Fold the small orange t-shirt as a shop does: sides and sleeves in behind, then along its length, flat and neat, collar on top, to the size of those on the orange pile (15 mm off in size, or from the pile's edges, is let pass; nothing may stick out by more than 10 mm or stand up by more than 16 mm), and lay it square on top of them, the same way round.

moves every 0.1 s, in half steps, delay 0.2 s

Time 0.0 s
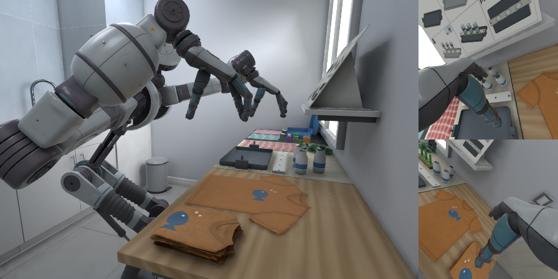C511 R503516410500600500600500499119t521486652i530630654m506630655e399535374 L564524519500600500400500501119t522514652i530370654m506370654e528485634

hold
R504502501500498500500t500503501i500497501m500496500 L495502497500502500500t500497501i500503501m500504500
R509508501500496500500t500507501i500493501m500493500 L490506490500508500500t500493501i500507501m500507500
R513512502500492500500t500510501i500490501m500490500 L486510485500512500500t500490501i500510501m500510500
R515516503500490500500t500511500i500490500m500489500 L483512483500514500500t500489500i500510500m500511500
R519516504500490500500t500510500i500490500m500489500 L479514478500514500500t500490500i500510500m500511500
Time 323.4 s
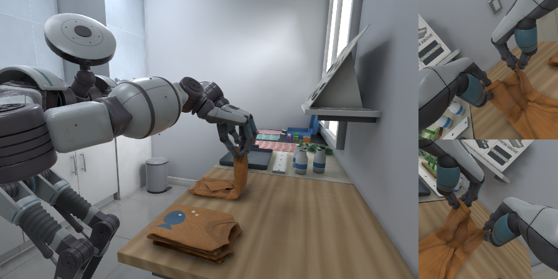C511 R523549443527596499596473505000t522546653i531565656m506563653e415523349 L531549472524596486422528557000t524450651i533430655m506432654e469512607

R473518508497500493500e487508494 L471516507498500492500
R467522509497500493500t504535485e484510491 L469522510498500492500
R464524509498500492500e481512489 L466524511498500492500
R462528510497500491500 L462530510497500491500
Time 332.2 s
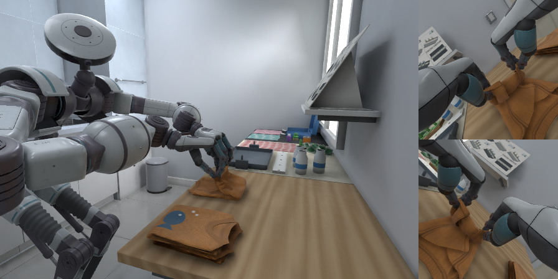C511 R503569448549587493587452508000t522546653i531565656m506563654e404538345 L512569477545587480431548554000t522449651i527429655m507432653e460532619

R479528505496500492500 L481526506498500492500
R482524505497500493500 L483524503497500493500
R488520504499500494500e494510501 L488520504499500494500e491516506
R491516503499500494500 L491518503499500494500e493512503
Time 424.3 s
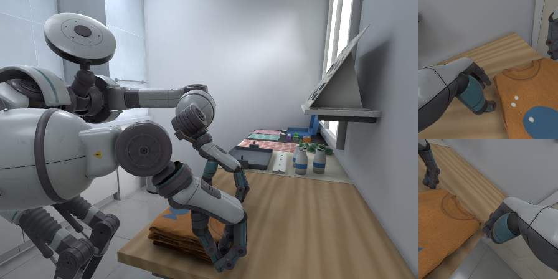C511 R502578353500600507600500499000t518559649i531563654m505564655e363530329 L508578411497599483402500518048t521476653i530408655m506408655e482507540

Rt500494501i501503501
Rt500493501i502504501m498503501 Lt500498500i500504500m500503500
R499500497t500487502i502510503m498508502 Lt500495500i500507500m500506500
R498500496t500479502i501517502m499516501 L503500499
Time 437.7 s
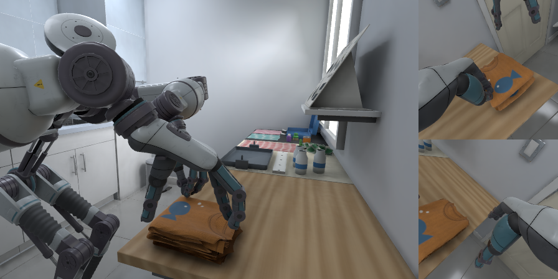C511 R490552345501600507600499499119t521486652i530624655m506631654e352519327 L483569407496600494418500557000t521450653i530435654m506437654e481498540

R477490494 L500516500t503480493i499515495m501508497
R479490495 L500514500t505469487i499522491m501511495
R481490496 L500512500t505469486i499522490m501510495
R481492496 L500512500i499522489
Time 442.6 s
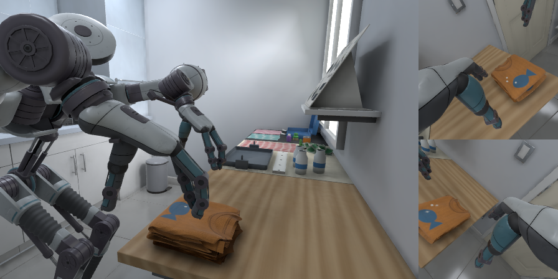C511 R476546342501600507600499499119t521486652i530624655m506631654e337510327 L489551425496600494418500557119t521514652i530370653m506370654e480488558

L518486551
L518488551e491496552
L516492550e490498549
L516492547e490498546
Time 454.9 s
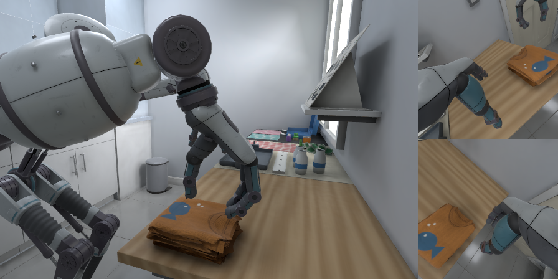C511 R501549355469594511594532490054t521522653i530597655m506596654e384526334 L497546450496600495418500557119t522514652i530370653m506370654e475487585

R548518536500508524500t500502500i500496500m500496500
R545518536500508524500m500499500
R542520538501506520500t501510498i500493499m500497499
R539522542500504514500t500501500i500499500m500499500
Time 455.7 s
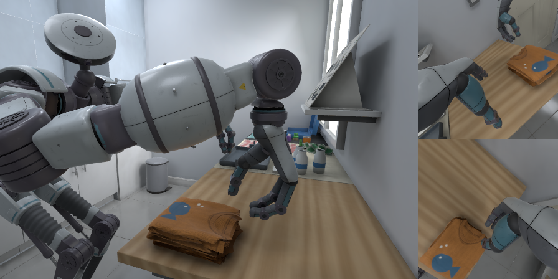C511 R519557371443581517579559483036t522531653i530586654m506588654e419527352 L497546450496600495418500557119t522514652i530370653m506370654e475487585

R524534539501504513500
R521532534499504512500
R513530526500504510500
R508526520500502510500
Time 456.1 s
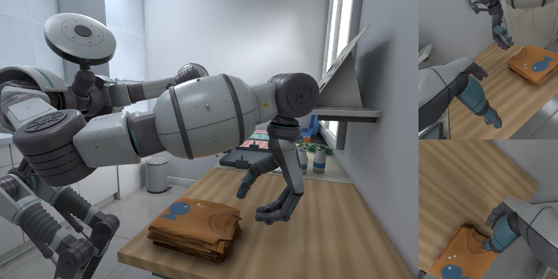C511 R524564380436574519572567481040t521528653i530588654m506588655e429528361 L497546450496600495418500557119t522514652i530370653m506370654e475487585

R501522516
R498518513
R496516509
R494514508
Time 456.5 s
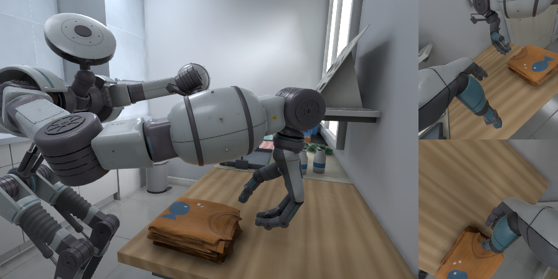C511 R526569384432571520568571480040t521528653i530588654m506588655e433530366 L497546450496600495418500557119t522514652i530370653m506370654e475487585

R492514509
R491512506
R491510503
R492508502
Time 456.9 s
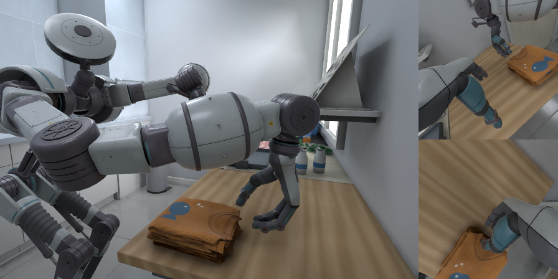C511 R524572386432571520568571480040t521528653i530588654m506588655e432532365 L497546450496600494418500557119t522514652i530370653m506370654e475487585

R492508502
R492506502
hold
hold
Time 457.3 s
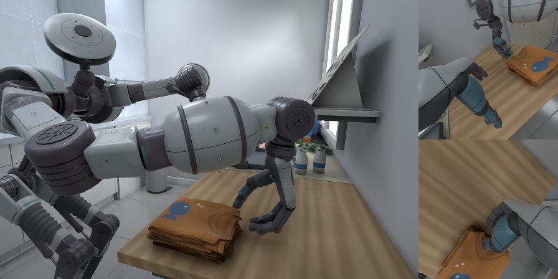C511 R522574386432571520568571480040t521528653i530588654m506588655e430534364 L497546450496600494418500557119t522514652i530370653m506370654e475487585

hold
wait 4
R497502501
R494506501499500497500
R492510502499500494500
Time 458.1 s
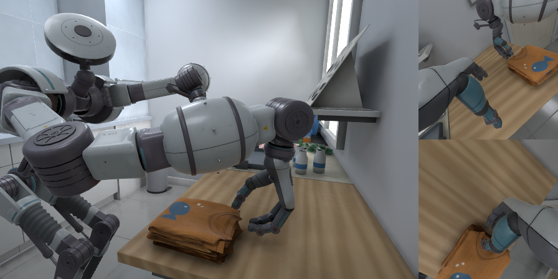C511 R522574386432571520568571480040t521528653i530588654m506588655e430534363 L497546450496600494418500557119t522514652i530370653m506370654e475487585

R489510502497500493500
R487508501497502493500
R487508501497502493500
R488506504
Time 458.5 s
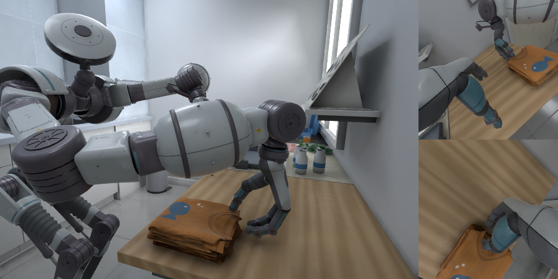C511 R520576387435574519571568479040t521528653i530588654m506588655e427536361 L497546450496600494418500557119t522514652i530370653m506370654e475487585

R488502504
R487502501
R489502502
R491502503
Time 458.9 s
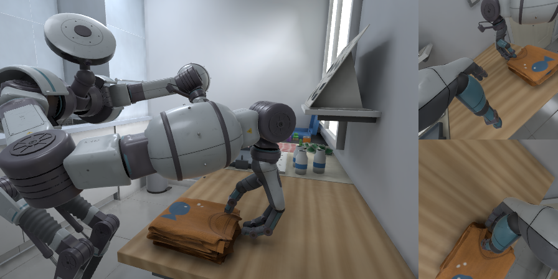C511 R517577387437576519572566478040t521528653i530588654m506588655e423537358 L497546450496600494418500557119t522514652i530370653m506370654e475487585

R493500503e493496493
hold
hold
R500498500
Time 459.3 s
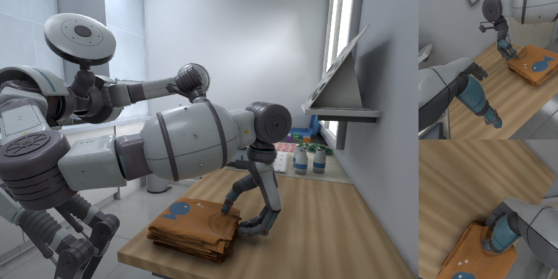C511 R516577388437575519572566478040t521528653i530588654m506588655e421538357 L497546450496600494418500557119t522514652i530370653m506370654e475487585

hold
R500496500
R500494500
R500492500
R500492500
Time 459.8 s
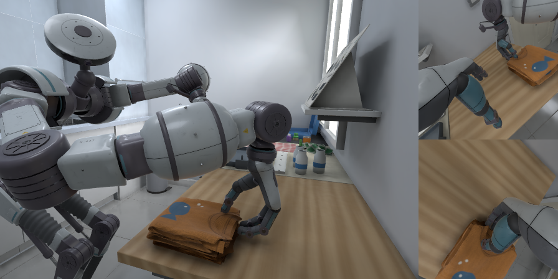C511 R516577388437575519572566478040t521528653i530588654m506588655e421537357 L497546450496600494418500557119t522514652i530370653m506370654e475487585

R501492498
R500492500
R500492500
R497492501
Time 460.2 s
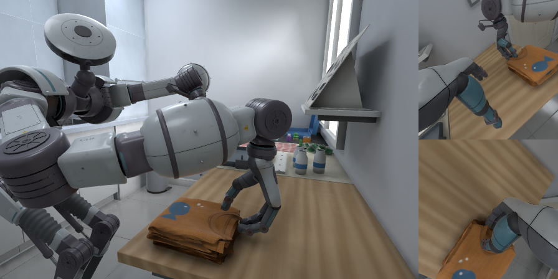C511 R516575388437575519572566478040t521528653i530588654m506588655e422537357 L497546450496600494418500557119t522514652i530370653m506370654e475487585

R497492501
R496492502
R496492502
R496494499
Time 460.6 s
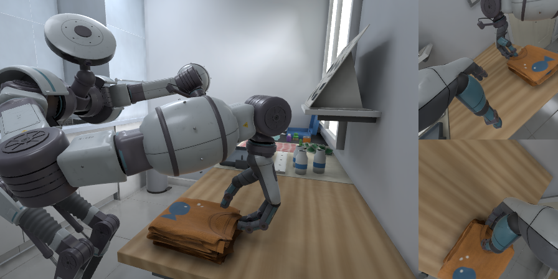C511 R515573388437575519572566478040t521528653i530588654m506588655e421536356 L497546450496600494418500557119t522514652i530370653m506370654e475487585

R496496499e495490494
R494496501e494482491
R496496502e493486493
Re495488494
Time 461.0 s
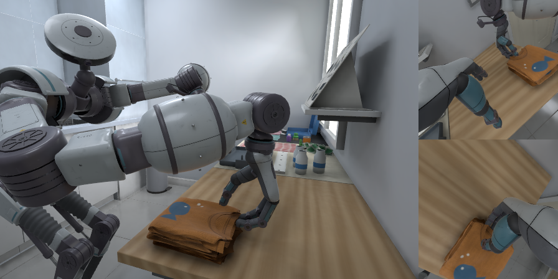C511 R514572388437575519572566478040t521528653i530588654m506588655e421535355 L497546450496600494418500557119t522514652i530370653m506370654e475487585

R499500502
hold
hold
hold
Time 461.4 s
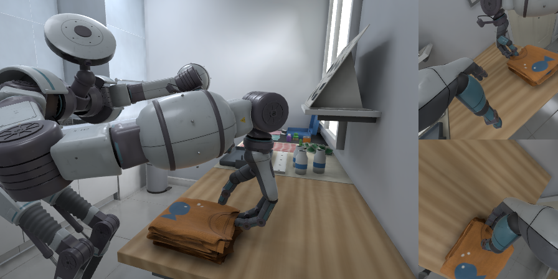C511 R514572388437575519572566478040t521528653i530588654m506588655e420532354 L497546450496600494418500557119t522514652i530370653m506370654e475487585

R501502498t500504500i500497500m500496499
R504504498t500505500i500496500m500494499
R506504499i500496500m500495500
R504504501t500504500i500496500m500496500
R503504499t500503500i500496500m500496500
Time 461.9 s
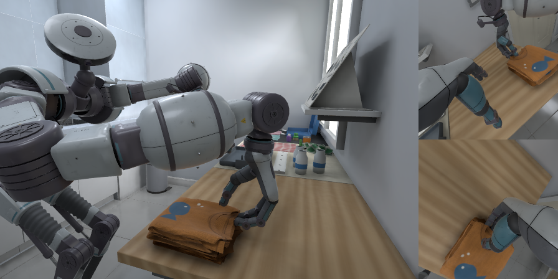C511 R514572388437575519572566478033t521531653i530585654m506584654e420532354 L497546450496600494418500557119t522514652i530370653m506370654e475487585

R504504498t500503500i500496500m500495500
R504504498t500503500i500496500m500496500
R506504499t500504500i500496500m500496500
R504506501t500504500i500496500m500495500
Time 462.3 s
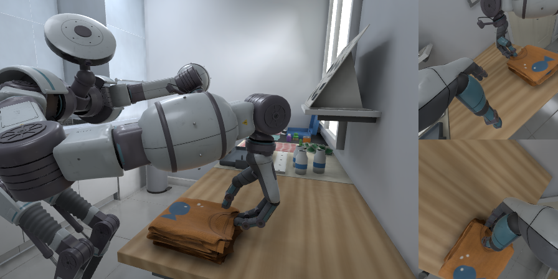C511 R515573388437575519572566478025t522535653i530580654m506579654e421533355 L497546450496600494418500557119t522514652i530370653m506370654e475487585

R503504499t500504500i500496500
R504504498t500504500i500496500m500495500
R504504498t500504500i500495500m500495500
Rt500504500i500495500m500495500
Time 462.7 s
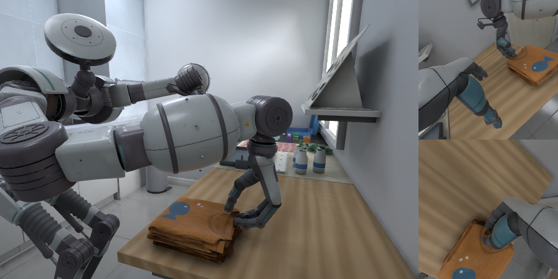C511 R516574387437575519572566478015t522539653i530576654m506574654e421533355 L497546450496600494418500557119t522514652i530370653m506370654e475487585

Rt499504500i500495500m500495500
Rt499504500i500495500m500495500
Rt500504500i500495500m500495500
Rt500504500i500495500m500495500
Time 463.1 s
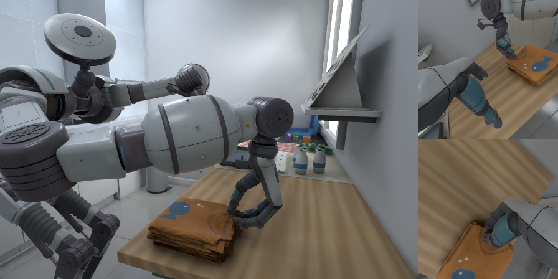C511 R516574387437575519572566478004t521544653i530570655m506568654e422533356 L497546450496600494418500557119t522514652i530370653m506370654e475487585

Rt500504500i500495500m500495500
Rt500505500i500494499
Rt500506500
Rt500504499i500497499
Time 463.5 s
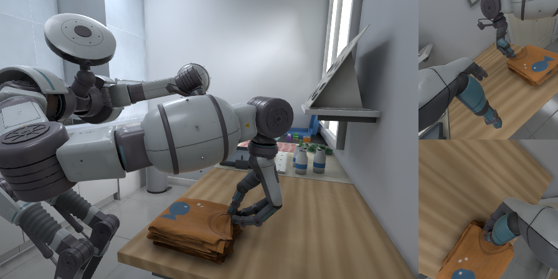C511 R516574387437575519572566478000t521546654i530565655m506562655e422533356 L497546450496600494418500557119t522514652i530370653m506370654e475487585

Rt502516494i499488496m500494497
Rt503529489i499480492m501490495
Rt505537483i498474488m501488493
hold
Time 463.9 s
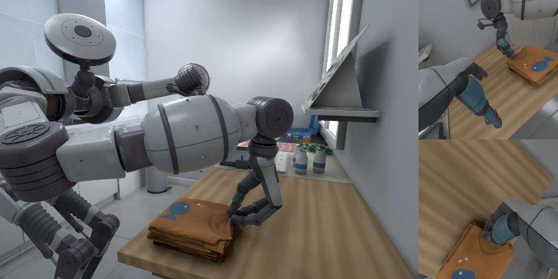C511 R516574387437575519572566478000t521547654i530564655m505561655e422533356 L497546450496600494418500557119t522514652i530370653m506370654e475487585

Ri494480490
Ri496478489
hold
Rt506533485
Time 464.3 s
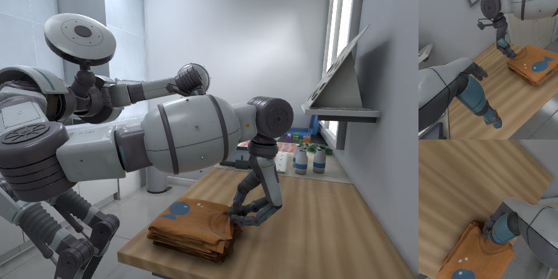C511 R516574387437575519572566478000t519551653i530562655m503560654e422533356 L497546450496600494418500557119t522514652i530370653m506370654e475487585

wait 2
R502498501
R503494499
R503492499
R503492499
R504492501
R504490501
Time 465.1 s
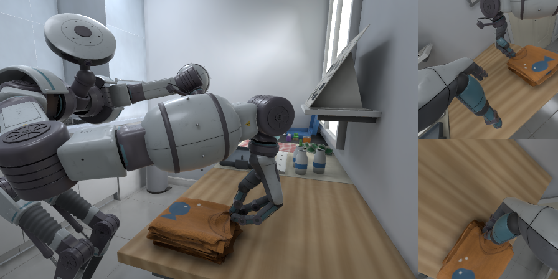C511 R516573387437575519572566478000t519551653i530562655m503560654e422533356 L497546450496600494418500557119t522514652i530370653m506370654e475487585

R504490501
R503490499
R504490501
R503490502
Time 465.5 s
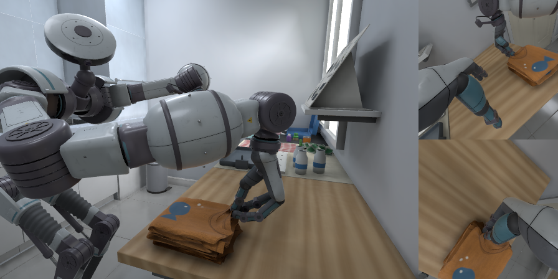C511 R517571387437575519572566478000t519551653i530562655m503560654e423532357 L497546450496600495418500557119t522514652i530370653m506370654e475487585

R504492505
R504494505
R504496505
R503496507
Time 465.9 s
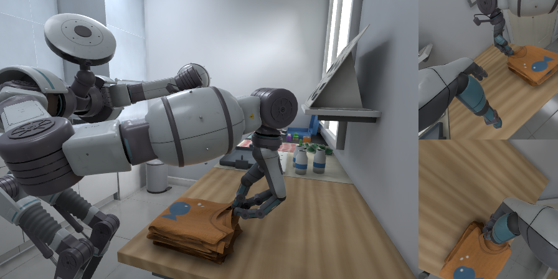C511 R518570388437575519572566478000t519551653i530562655m503560654e424531357 L497546450496600495418500557119t522514652i530370653m506370654e475487585

R503498507
R501498506
hold
R502500501
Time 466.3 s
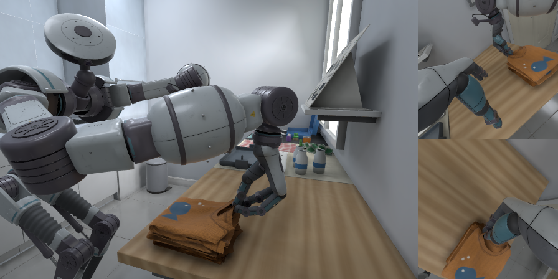C511 R519569389437575519572566478000t519551653i530562655m503560654e425531358 L497546450496600495418500557119t522514652i530370653m506370654e475487585

hold
hold
hold
hold
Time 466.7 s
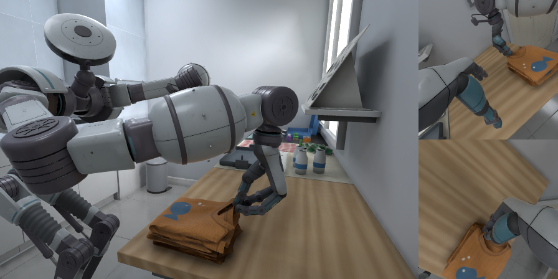C511 R519569390437575519572566478000t519551653i530562655m503560654e425531358 L497546450496600494418500557119t522514652i530370653m506370654e475487585

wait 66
R499502502
R499504504
R501504506
R501504506
R499506504
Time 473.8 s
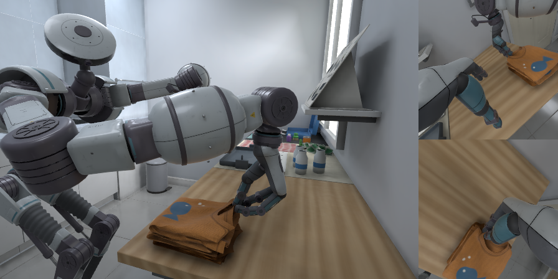C511 R519569390437575519572566478000t519551653i530562655m503560654e425531358 L497546450496600494418500557119t522514652i530370653m506370654e475487585

R501508503
R501508503
R501506503
R499506502
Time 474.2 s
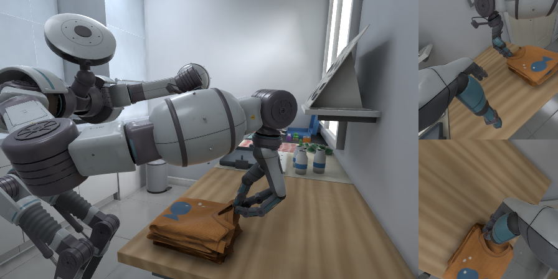C511 R519571391437575519572566478000t519551653i530562655m503560654e425532358 L497546450496600494418500557119t522514652i530370653m506370654e475487585

R500506500
R500506500
hold
hold
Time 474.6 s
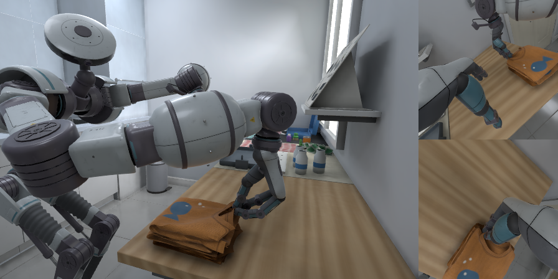C511 R519572391437575519572566478000t519551653i530562655m503560654e425532359 L497546450496600494418500557119t522514652i530370653m506370654e475487585

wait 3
R500502500
R501504498
R499506497
R499506497
R501506498
